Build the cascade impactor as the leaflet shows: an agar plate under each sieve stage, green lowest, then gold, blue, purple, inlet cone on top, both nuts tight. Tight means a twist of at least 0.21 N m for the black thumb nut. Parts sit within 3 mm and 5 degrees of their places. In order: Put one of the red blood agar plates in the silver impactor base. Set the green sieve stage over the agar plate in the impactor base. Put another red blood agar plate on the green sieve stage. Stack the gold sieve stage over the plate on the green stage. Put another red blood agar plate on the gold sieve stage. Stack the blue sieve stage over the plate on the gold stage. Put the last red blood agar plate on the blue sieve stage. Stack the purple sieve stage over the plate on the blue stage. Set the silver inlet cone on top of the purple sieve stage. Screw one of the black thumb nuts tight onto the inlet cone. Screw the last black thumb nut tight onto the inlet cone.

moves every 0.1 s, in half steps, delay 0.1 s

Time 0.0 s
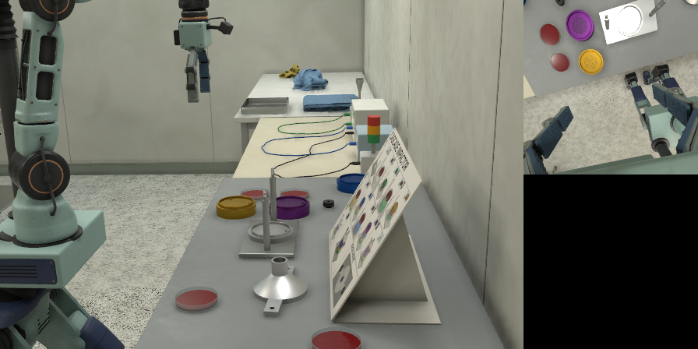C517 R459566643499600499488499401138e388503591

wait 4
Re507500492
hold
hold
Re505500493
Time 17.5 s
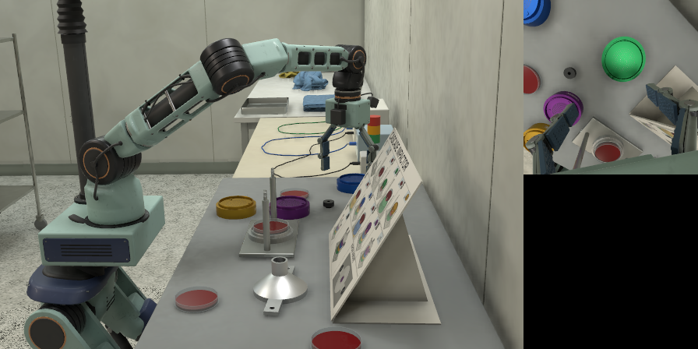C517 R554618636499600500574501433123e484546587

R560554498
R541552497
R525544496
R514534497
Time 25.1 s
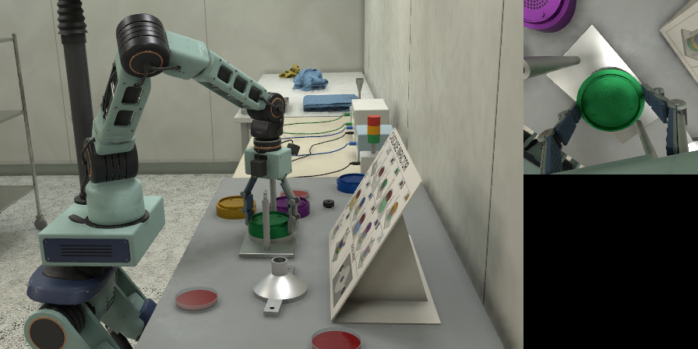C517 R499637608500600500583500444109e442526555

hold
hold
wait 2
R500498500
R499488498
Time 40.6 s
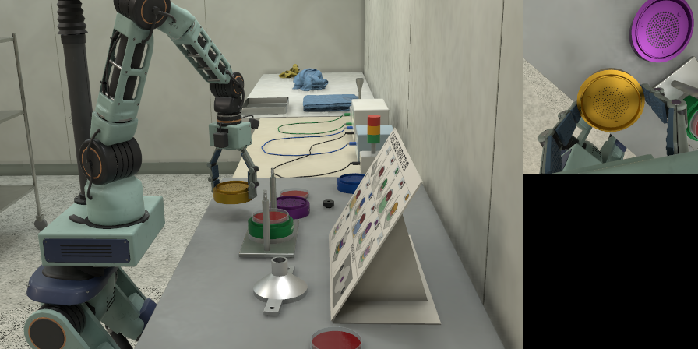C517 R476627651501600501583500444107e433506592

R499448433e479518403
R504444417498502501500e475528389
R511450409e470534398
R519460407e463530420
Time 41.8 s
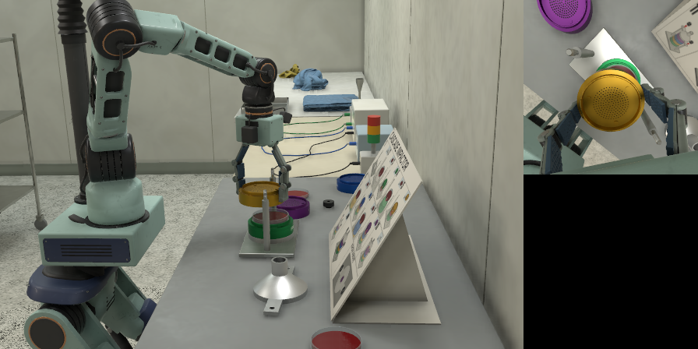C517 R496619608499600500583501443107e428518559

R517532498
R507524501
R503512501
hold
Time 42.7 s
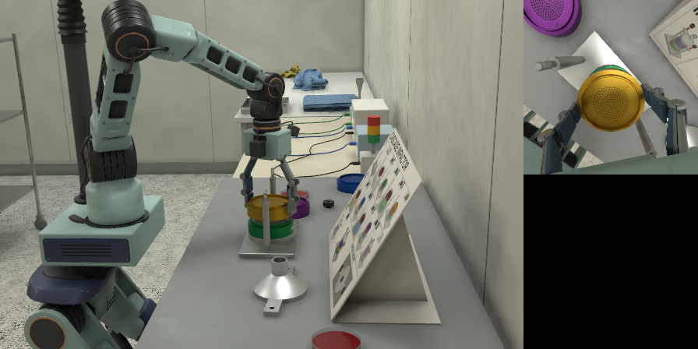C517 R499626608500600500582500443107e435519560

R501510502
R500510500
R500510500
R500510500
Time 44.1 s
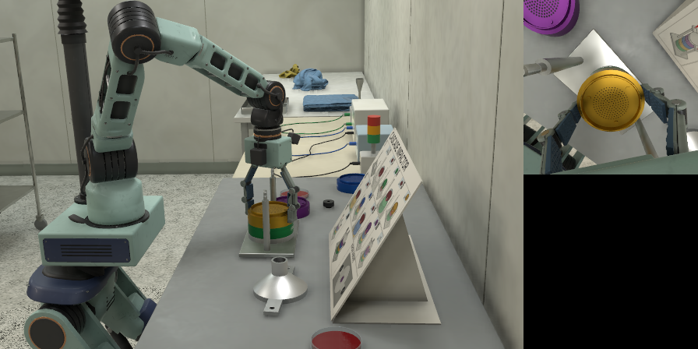C517 R499630608500600500582500443107e437520560

hold
hold
hold
hold
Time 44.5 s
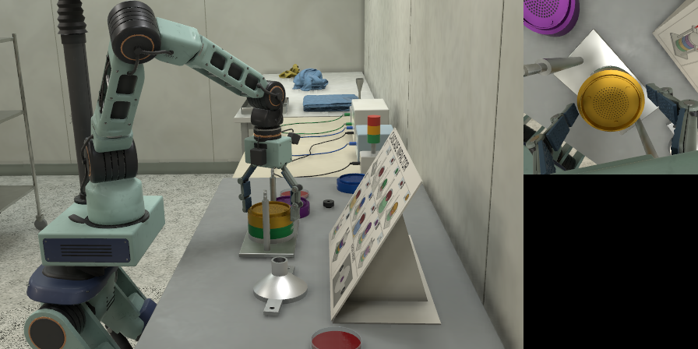C517 R499630608500600500582500443123e437520560

hold
R500496500
R498484496
R497470490
R499452471
R499440451
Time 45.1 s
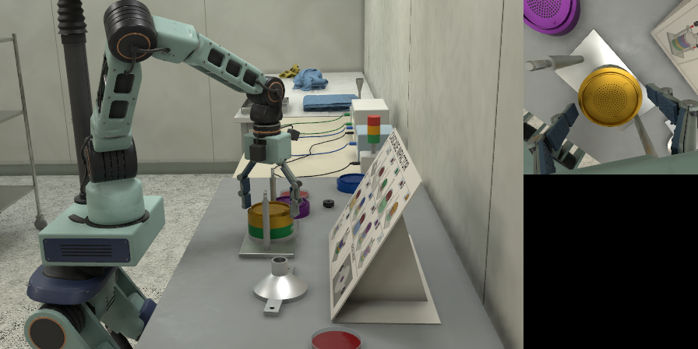C517 R499626606500600500582500443123e432519559

R496442428
R498448409e444514461
R498458395
R501468389
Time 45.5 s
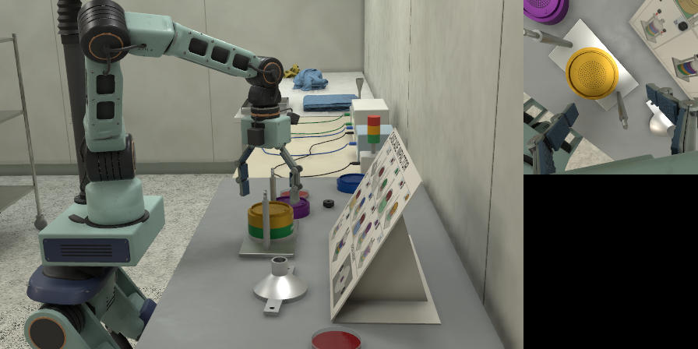C517 R498613590501600500582500443123e420521552

R508478388
R511488391
R516494386e492528466
R517500388
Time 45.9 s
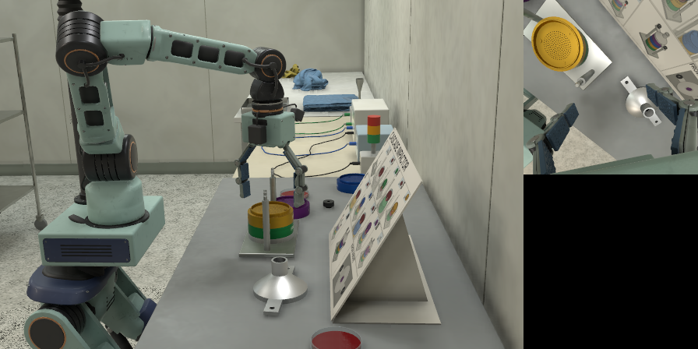C517 R500609565500600501582500443123e415526545

R519504389
R520504391
R523506387e514536470
R524508389e520540469
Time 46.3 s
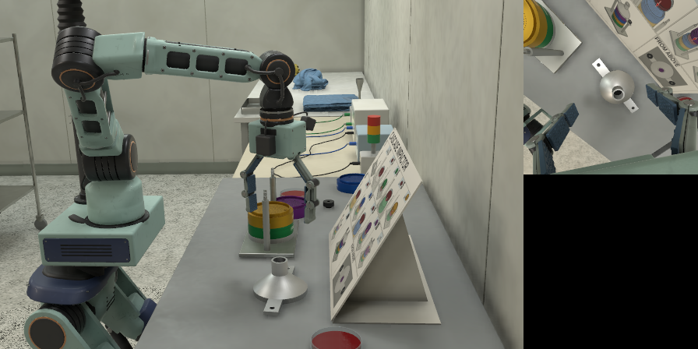C517 R503609544500600501582501443123e416531540

R527512391e528540472
R531518394e536540475
R536528396e544546475
R539536397e553550480
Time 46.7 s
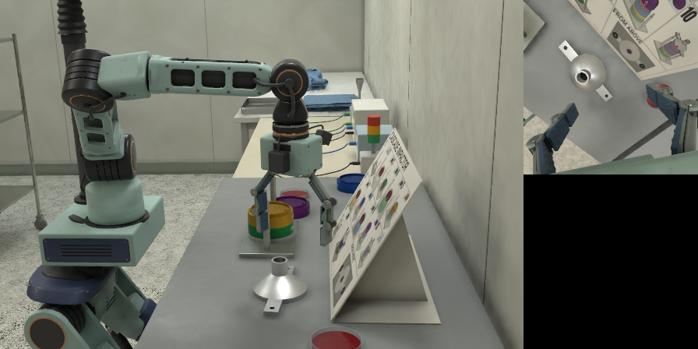C517 R510613517500600501582501443123e425543532

R541544405e554554483
R541550409e558560486
R538556420
R531558437
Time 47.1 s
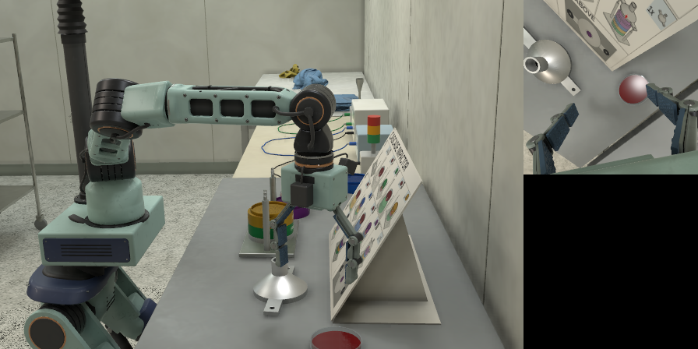C517 R518623497499600501582501443123e438556529

R524556454496500497500
R517552471
R510542484
R506528495
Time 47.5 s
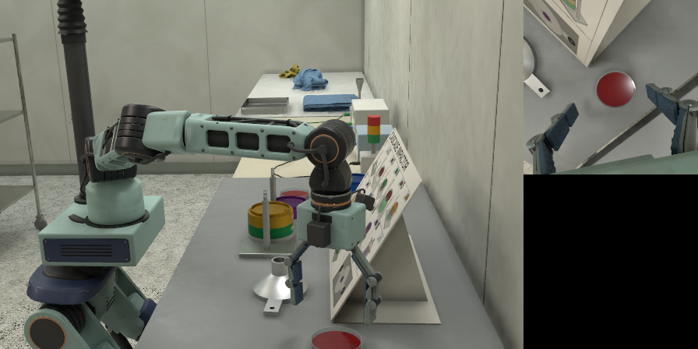C517 R522634488500600501582501443123e444564528

R502516499
hold
hold
hold
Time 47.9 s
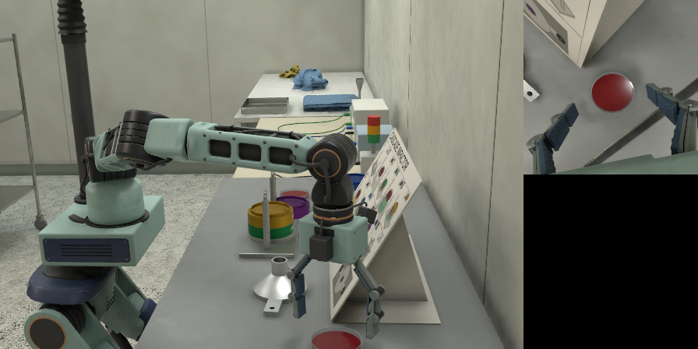C517 R522637488500600500582500443123e444564528

R503512496500500500480
R504524495
R503528496
R502522499
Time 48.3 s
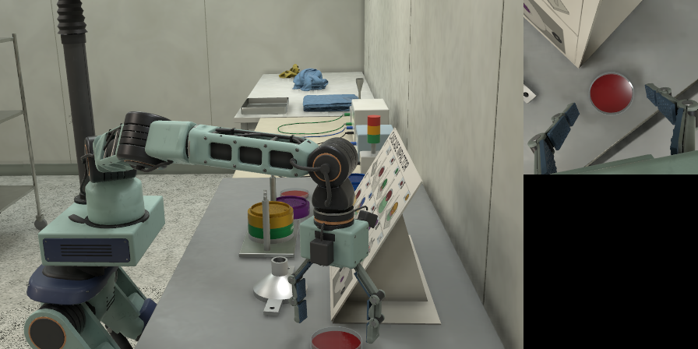C517 R523640487500600500582500443111e445566528

R500512500
hold
hold
hold
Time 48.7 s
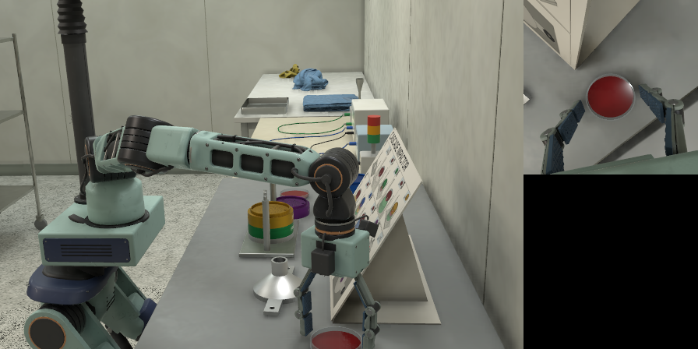C517 R523643487500600500582500443103e445567527

R500500500500500500478
hold
hold
hold
hold
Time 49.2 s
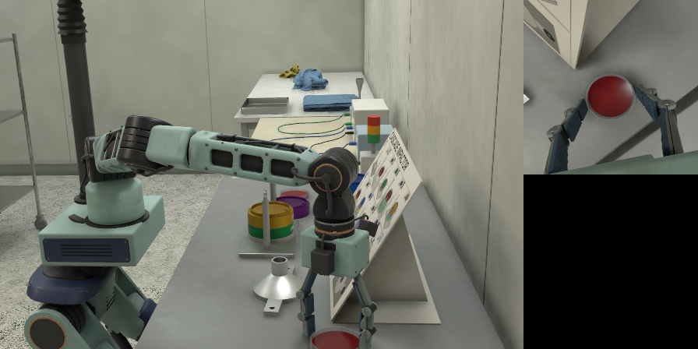C517 R523643487500600500582500443086e445567527

hold
R500500500500500500493
R500500500500500500504
hold
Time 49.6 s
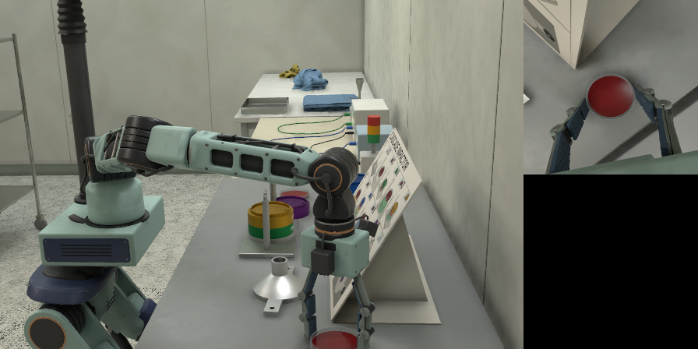C517 R523643487500600500582500443086e445567527

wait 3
R498484501
R495466503e491490500
R486446507
R478432514
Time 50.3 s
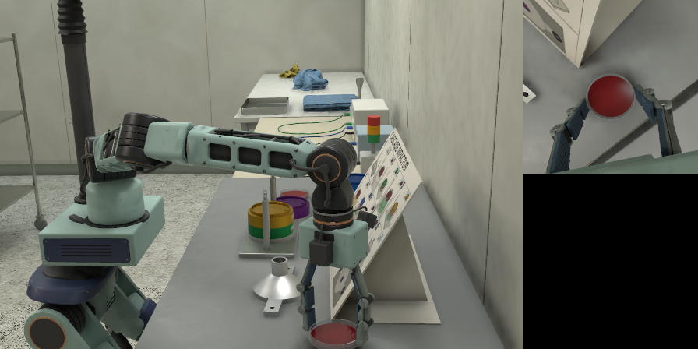C517 R522636488500600500582500443086e442564528

R469420532
R467418549
R469424567e450442512
R474434581
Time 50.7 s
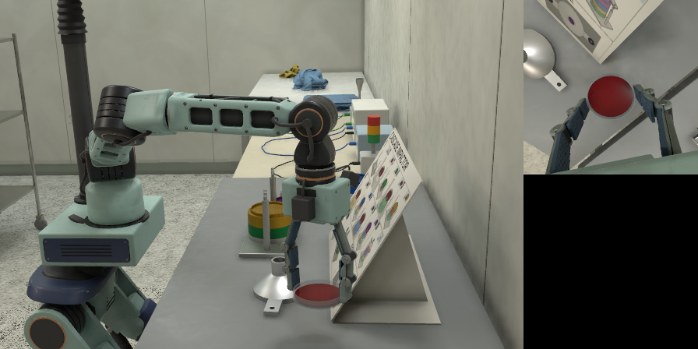C517 R516621495501600499582499443086e435554529

R481446591
R487452597
R491458601e481460523
R495462604e485464523
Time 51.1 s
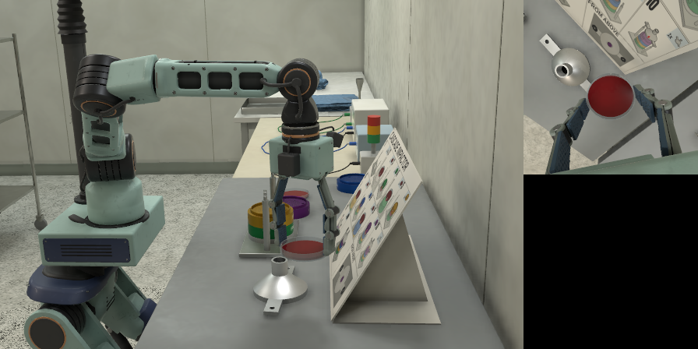C517 R512608518501600499582499443086e425539535

R498468605e491464527
R500470606e497464529
R500472606e499466530
R500474606e502468530
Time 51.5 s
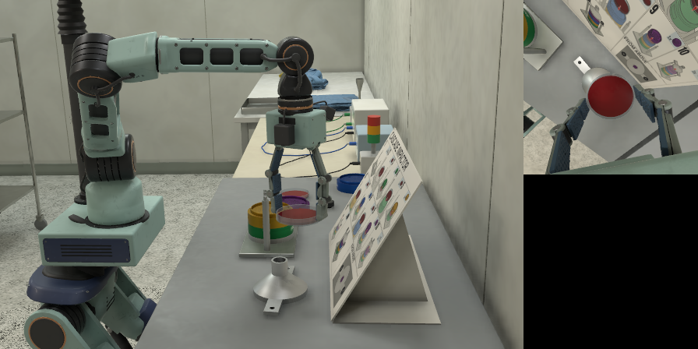C517 R512601541500600499582499443086e423531542

R500476608e505472531
R499478606e508474529
R499482606
R499486606
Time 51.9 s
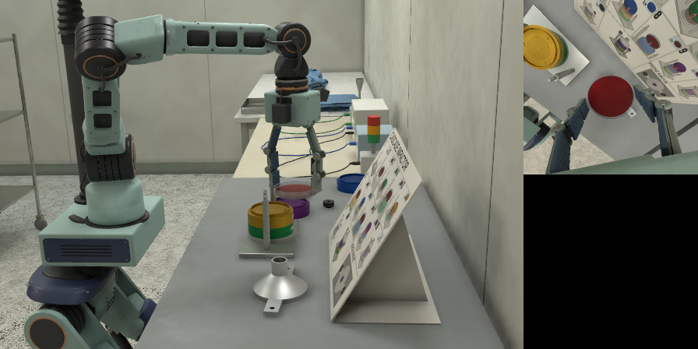C517 R511596564500600499582499443086e424524549

R496492606
R492496607e516480530
R487506606e514484527
R480518600
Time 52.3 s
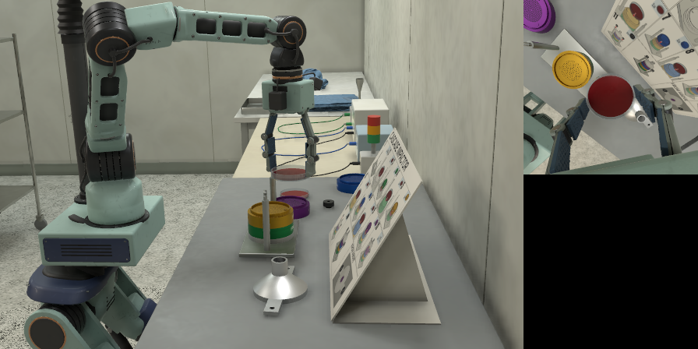C517 R510595587500600499582499443086e427519557

R472536593
R466552578
R466562556
R469566536
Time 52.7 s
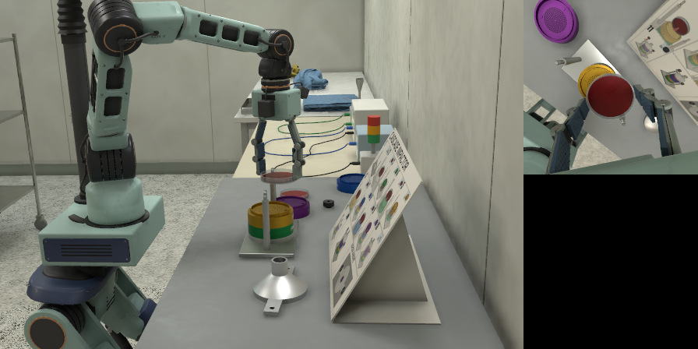C517 R503606605500600499582499443086e429516562

R476560519
R482552509e509508491
R490538503
R496528500
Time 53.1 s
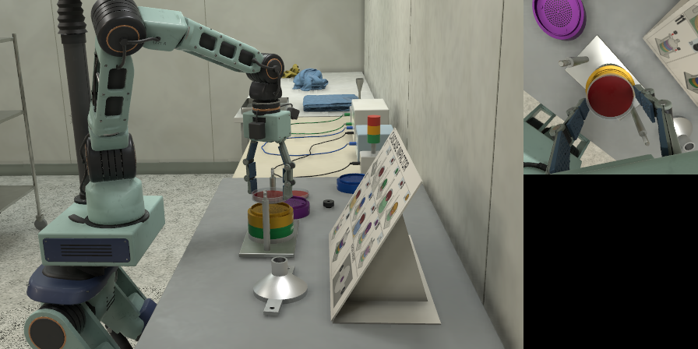C517 R499617608500600500582500443086e430517561

hold
R500504500
hold
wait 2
R502504499
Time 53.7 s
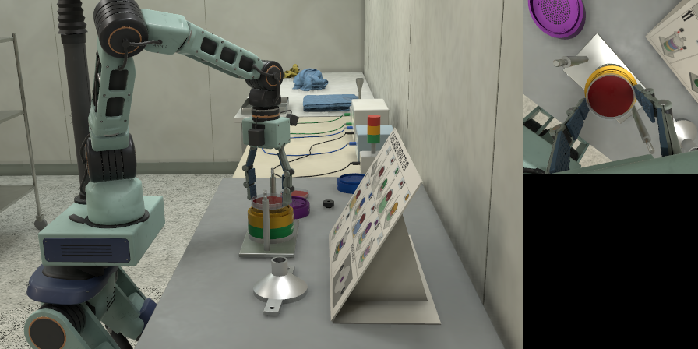C517 R499619608500600500582500443086e431517561

R502508499
R502512499
R500512500
R500510500
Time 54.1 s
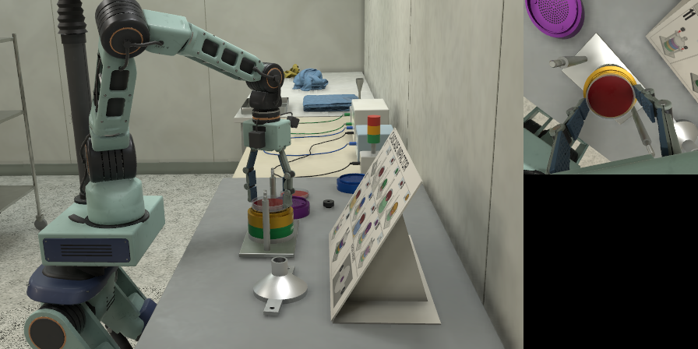C517 R499621608500600500582500443086e432518561

R500510500
hold
R500500500
hold
hold
